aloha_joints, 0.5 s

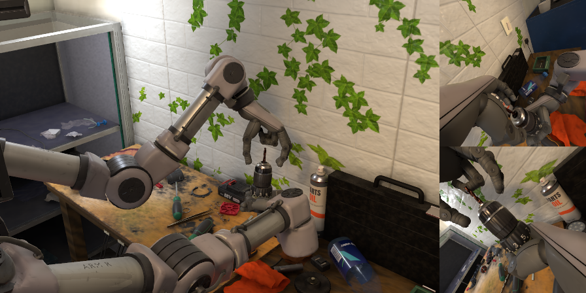R joints 53 -18 35 66 -66 7, 621 176 853, -47 87 -15, 88 44 -16, 1, tips 29 60 104, 26 108 122, 5 43 111, -11 54 122, -40 102 103. L joints 57 -7 76 15 -105 -13, 663 143 967, -14 -8 -99, -87 49 8, 56, tips 15 -11 124, 24 -82 125, 5 -82 125, -11 -40 66, -27 -38 59. Torso joints 328. Base. Camera 98 -654 1462, 44 79 -43, 86 -50 -3
[1.000, -0.131, 1.327, 0.261, -1.837, -0.234, 0.58, 0.015, -0.011, 0.124, 0.024, -0.082, 0.125, 0.005, -0.082, 0.125, -0.011, -0.040, 0.066, -0.027, -0.038, 0.059, 0.926, -0.322, 0.608, 1.148, -1.152, 0.119, 0.01, 0.029, 0.060, 0.104, 0.026, 0.108, 0.122, 0.005, 0.043, 0.111, -0.011, 0.054, 0.122, -0.040, 0.102, 0.103, 0.328, 0.000, 0.000, 0.000]

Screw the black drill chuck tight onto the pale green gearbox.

[0.960, -0.136, 1.633, 0.272, -1.972, -0.349, 0.59, 0.015, -0.011, 0.124, 0.024, -0.083, 0.125, 0.005, -0.083, 0.125, -0.011, -0.040, 0.066, -0.027, -0.038, 0.059, 0.882, -0.262, 0.809, 1.127, -1.337, 0.289, 0.00, 0.028, 0.072, 0.093, 0.026, 0.108, 0.122, 0.005, 0.040, 0.109, -0.011, 0.054, 0.122, -0.040, 0.102, 0.104, 0.329, 0.000, 0.000, 0.000]
